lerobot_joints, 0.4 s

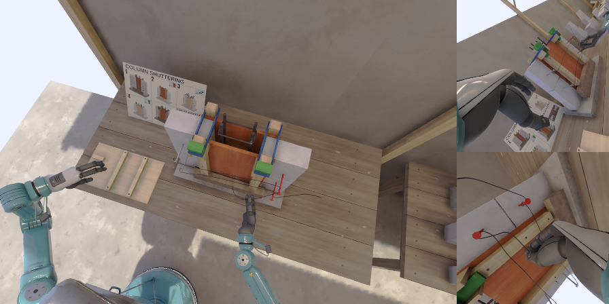R joints 94 79 -89 124 -27 -34 -81, 651 -312 264, 75 29 59, 62 1 -79, 0, tips 15 45 123, 22 51 125, 4 48 123. L joints 75 45 0 122 78 -87 2, 556 236 363, 50 -28 -82, -57 61 -56, 66, tips 15 -6 125, 21 -87 126, 4 -87 126. Torso joints 97. Base. Camera 459 -261 1203, 35 8 -93, 29 -96 2
{"right_j1.pos": 93.7, "right_j2.pos": 79.0, "right_j3.pos": -88.7, "right_j4.pos": 124.1, "right_j5.pos": -27.4, "right_j6.pos": -33.9, "right_j7.pos": -80.8, "right_grip.pos": 0, "right_thumb_x.pos": 14.7, "right_thumb_y.pos": 44.7, "right_thumb_z.pos": 122.7, "right_index_x.pos": 21.8, "right_index_y.pos": 51.0, "right_index_z.pos": 125.3, "right_middle_x.pos": 3.8, "right_middle_y.pos": 48.5, "right_middle_z.pos": 123.5, "left_j1.pos": 75.5, "left_j2.pos": 44.5, "left_j3.pos": 0.1, "left_j4.pos": 122.2, "left_j5.pos": 77.6, "left_j6.pos": -86.7, "left_j7.pos": 2.0, "left_grip.pos": 69, "left_thumb_x.pos": 15.4, "left_thumb_y.pos": -6.1, "left_thumb_z.pos": 124.6, "left_index_x.pos": 21.2, "left_index_y.pos": -87.1, "left_index_z.pos": 125.8, "left_middle_x.pos": 4.5, "left_middle_y.pos": -86.9, "left_middle_z.pos": 125.6, "t1.pos": 96.6, "forward.pos": 0.0, "left.pos": 0.0, "turn_left.pos": 0.0}

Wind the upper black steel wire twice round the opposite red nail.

{"right_j1.pos": 91.8, "right_j2.pos": 79.7, "right_j3.pos": -91.3, "right_j4.pos": 118.3, "right_j5.pos": -35.4, "right_j6.pos": -32.5, "right_j7.pos": -94.9, "right_grip.pos": 0, "right_thumb_x.pos": 17.1, "right_thumb_y.pos": 56.1, "right_thumb_z.pos": 117.9, "right_index_x.pos": 20.1, "right_index_y.pos": 41.7, "right_index_z.pos": 121.2, "right_middle_x.pos": 4.1, "right_middle_y.pos": 46.7, "right_middle_z.pos": 122.5, "left_j1.pos": 75.6, "left_j2.pos": 44.5, "left_j3.pos": 0.0, "left_j4.pos": 122.2, "left_j5.pos": 77.6, "left_j6.pos": -86.7, "left_j7.pos": 2.0, "left_grip.pos": 69, "left_thumb_x.pos": 15.0, "left_thumb_y.pos": -5.4, "left_thumb_z.pos": 124.6, "left_index_x.pos": 21.2, "left_index_y.pos": -87.4, "left_index_z.pos": 125.7, "left_middle_x.pos": 4.6, "left_middle_y.pos": -87.0, "left_middle_z.pos": 125.6, "t1.pos": 96.4, "forward.pos": 0.0, "left.pos": -0.1, "turn_left.pos": 0.0}
